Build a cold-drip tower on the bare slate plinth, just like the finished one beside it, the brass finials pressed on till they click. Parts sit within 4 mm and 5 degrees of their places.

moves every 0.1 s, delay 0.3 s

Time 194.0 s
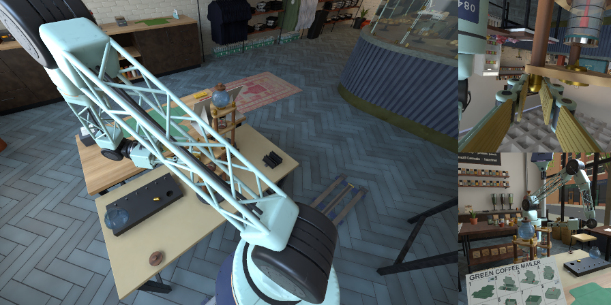C549 R464639361599508490510500599022e415523347

R500498500
R500491500
R500483500
R499478500
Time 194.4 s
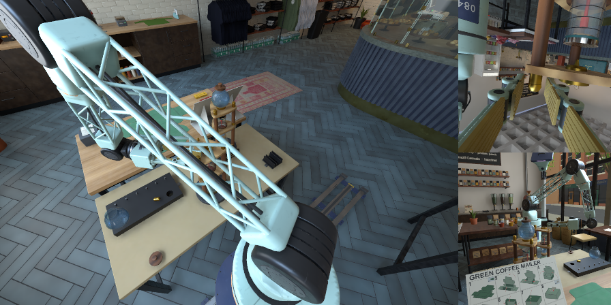C549 R464639361599508490510500599038e416522347

R496480500
R487490499500500501500
R477503498500500503500
R467517497500499508500
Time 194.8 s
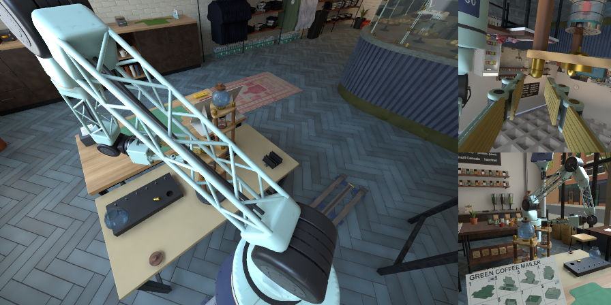C549 R463631361599509490510500599038e419516344

R463526497500498513503
R462530496500498517500
R464531497500498519500
R467529497500498520500
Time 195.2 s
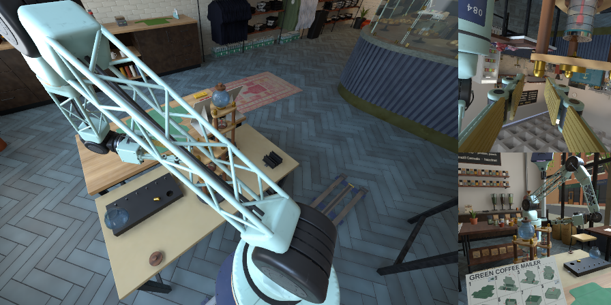C549 R451637360598519491509501600038e416516339

R469528497500498521504
R470527497500498522500
R472526498500498523500
R473525498500498523500
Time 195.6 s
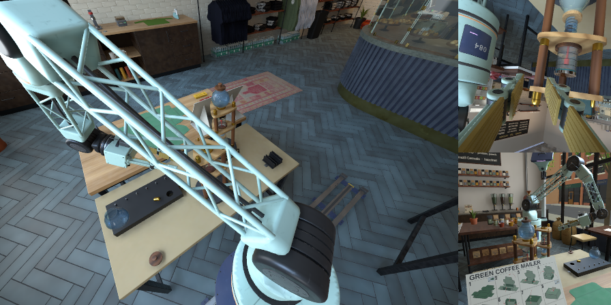C549 R436649359590543494505503600042e415512334

R474525498500498522500
R474526498500498522500
R475526498499498523500
R477527498499498523503
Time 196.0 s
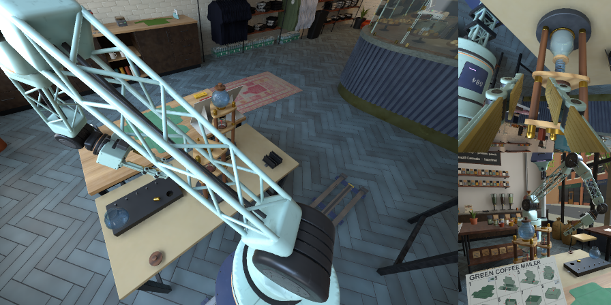C549 R425660358575566497500504600042e419505330

R477528498500498522500
R477530498500498522500
R479531498500498523500
R480534499499498523500
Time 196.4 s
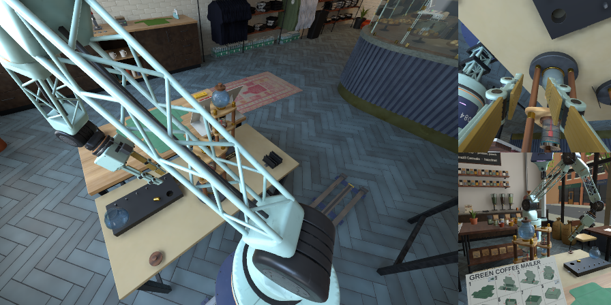C549 R415672357554584499496504600043e423499329

R481536498499498523500
R482541499499498522500
R485544499499498521500
R489545500500498519500
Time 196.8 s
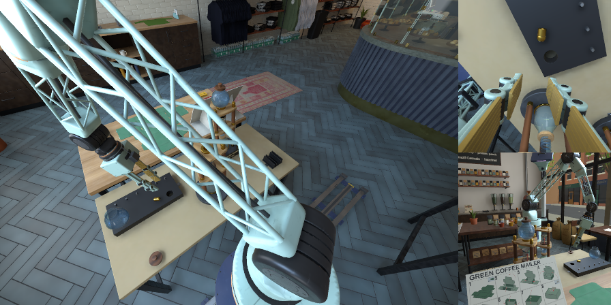C549 R406686356528596500491502600045e426498331

R493543499500499516500
R496533499500500511500
R499525501
R501514500
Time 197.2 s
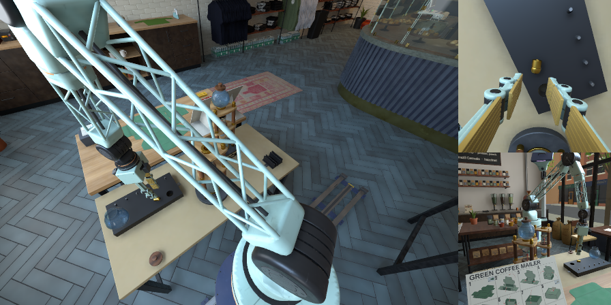C549 R400704356505600500488500599045e423506339

hold
hold
hold
R500506501
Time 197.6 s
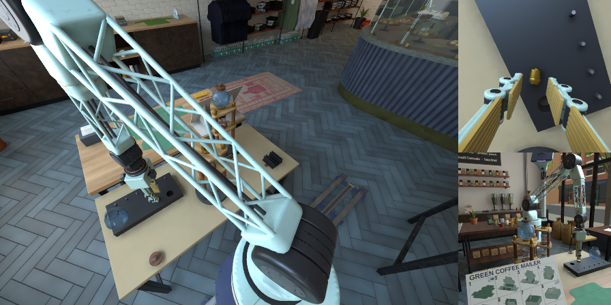C549 R400711356500600500489500599045e421511342

R500512501
R500518501
R500520500
R500518500
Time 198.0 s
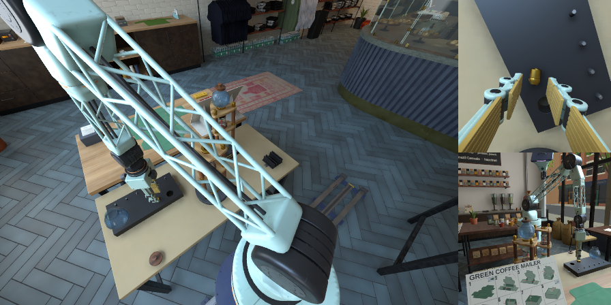C549 R400713356500600500489500599045e420513343

R500513500
R500506500
R499502500
hold
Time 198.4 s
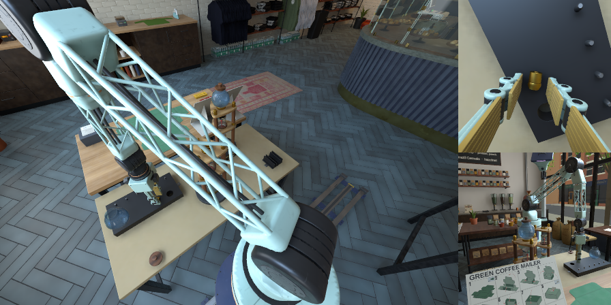C549 R400721356500600500489500599045e417520346

R500500500500500500460
R500500500500500500460
R500500500500500500460
R500500500500500500468
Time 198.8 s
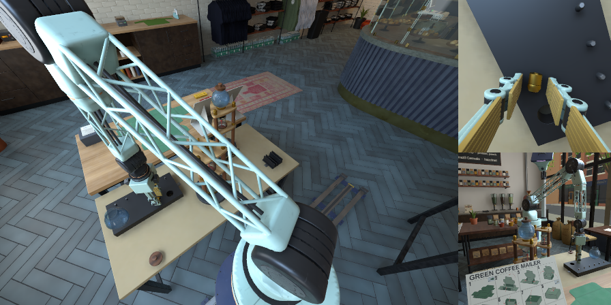C549 R400721356500600500489500599044e416520346

hold
hold
R500498500
R500491500
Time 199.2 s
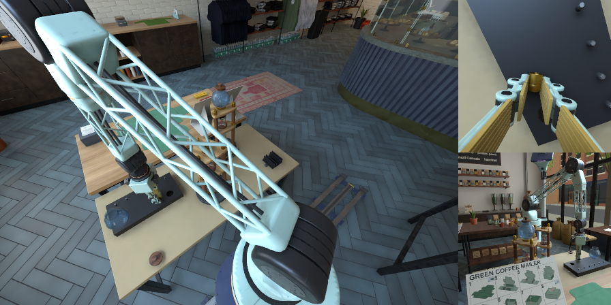C549 R400721356500600500489500599022e416520346

R500483500
R501475500500500498500
R502472500500500495500
R502470501500500492500
R505463503501500488500
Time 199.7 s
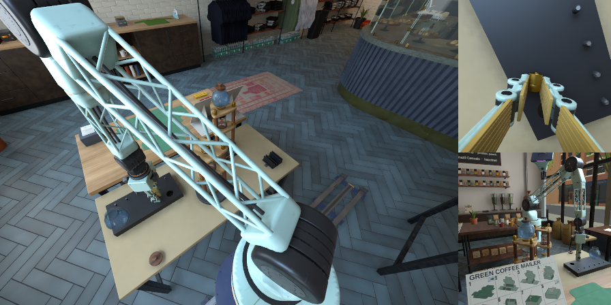C549 R400715356500600500489500599022e419515344

R508454506502500484500
R512450508503500481500
R513452509503500479500
R515457510503500478500
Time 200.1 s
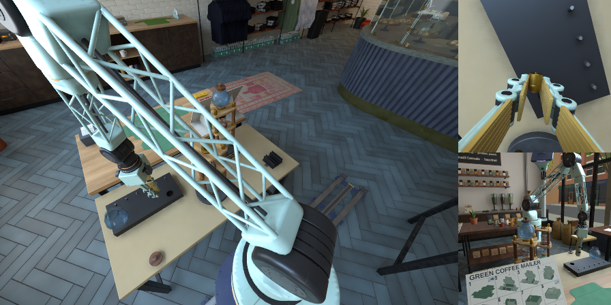C549 R402699357514599501489500599022e423504337

R517460511503500478500
R519464512503500478500
R520466512503500478500
R522468513503500478500
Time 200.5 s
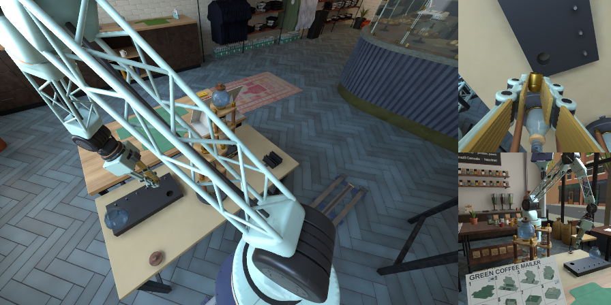C549 R409680361540592504489500599022e424499331

R523470514503500478500
R524472515503499478500
R525473516503499477500
R527474517503499477500
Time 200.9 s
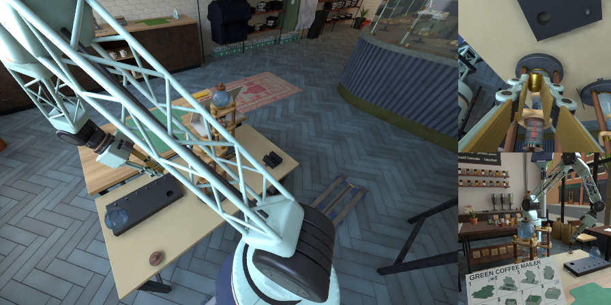C549 R417666367563578506489500599022e421502330

R528475517503500477500
R529474517503500478500
R530473518503499478500
R532472520503499478500
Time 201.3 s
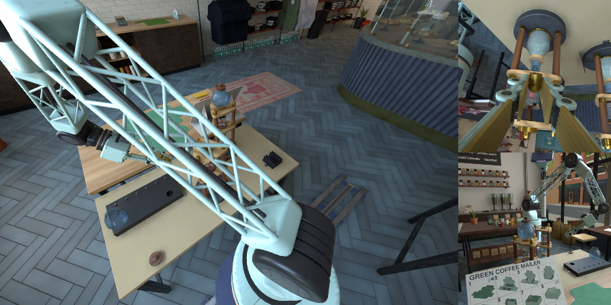C549 R428655374582557508489501599022e417509334

R533471521503499478500
R535470523503499478500
R537470524503499479500
R536475522502499483500
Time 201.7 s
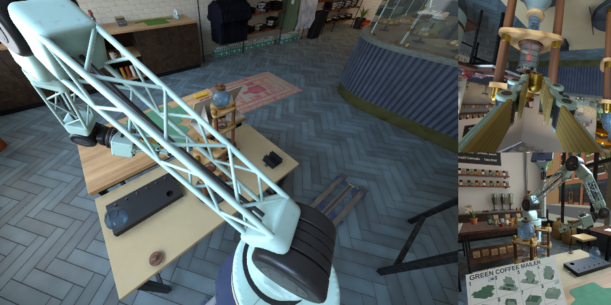C549 R441643382594533510489500599022e416516340

R532482520501499488500
R523492514501499493500
R514502509
R506505504500499498500
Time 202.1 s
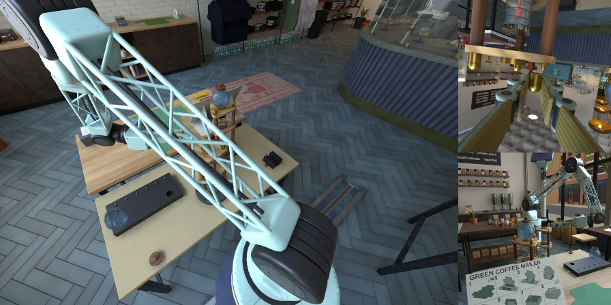C549 R456633391599512511489500599022e419519349

R502503501
R501501500500500500500
hold
hold
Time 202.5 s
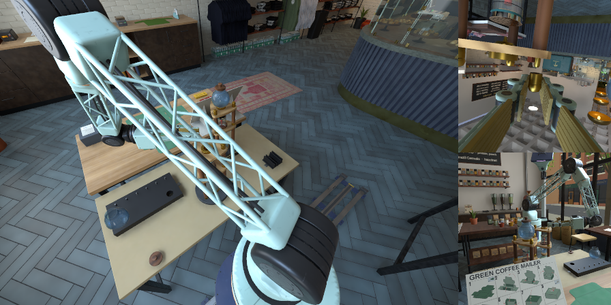C549 R460633393599508511489500599022e420522352

hold
hold
R500501499
R499503499
R499504500
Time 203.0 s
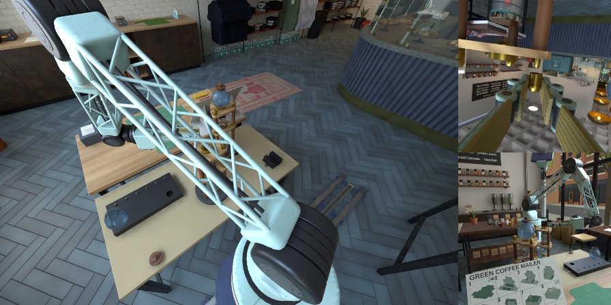C549 R460633393599508511489500599022e420521352

R500504500
R501504500
R500505500
R500505500
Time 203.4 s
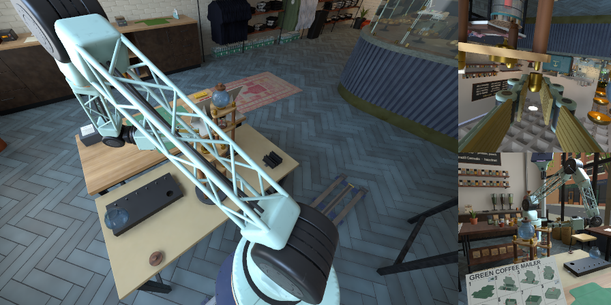C549 R460635393599508511489500599022e419523352

R500505500
R500505500
R500505500
R500504500
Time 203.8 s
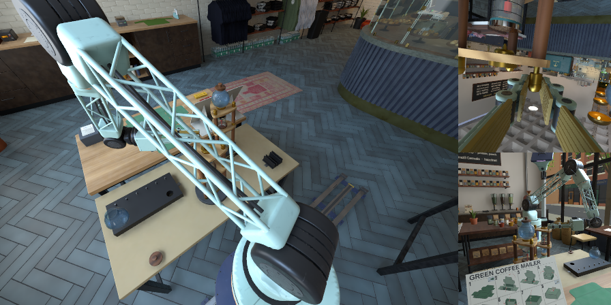C549 R460637393599508511489500599022e418524353

R500504500
R500505500
R500505500
R500500500
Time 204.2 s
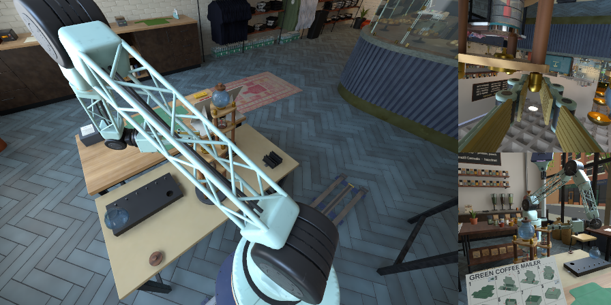C549 R460639393599508511489500599022e418526353

hold
hold
hold
hold
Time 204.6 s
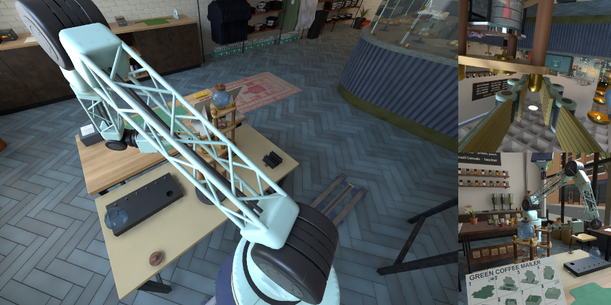C549 R460639393599508511489500599022e418526353

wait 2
R500501500
R500502500
R500503500
R500504500500500501500
hold
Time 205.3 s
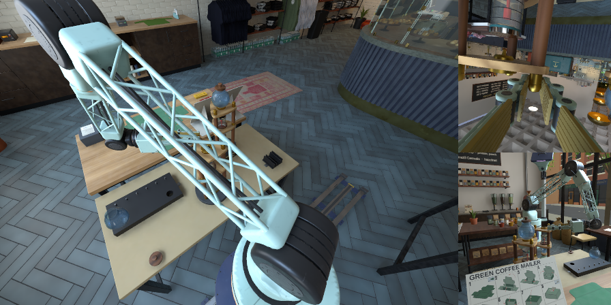C549 R460639393599508511489500599022e418526354

R500504500
hold
hold
R500501500
R500500500500500501516
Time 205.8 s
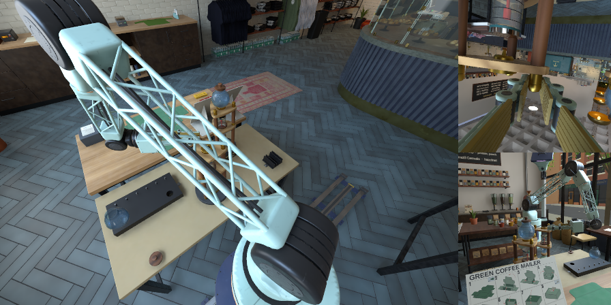C549 R460640393599508511489500599022e417527354

hold
hold
hold
hold
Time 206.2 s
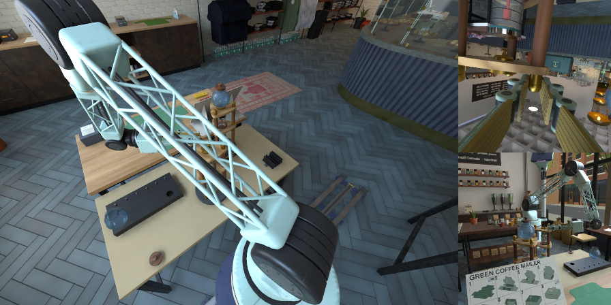C549 R460640393599508511489499599022e418526353

hold
R500498500
R500491500
R500483500
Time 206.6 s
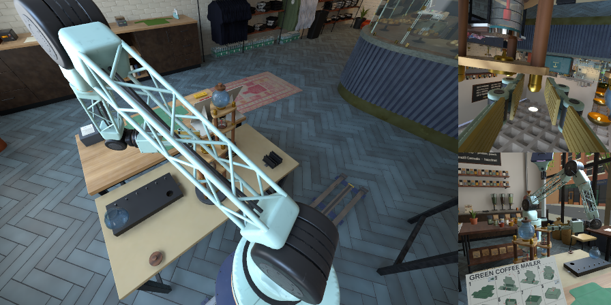C549 R460640393599509511489499599038e418526353

R499478499
R496478497
R487486491
R477496485500500499510
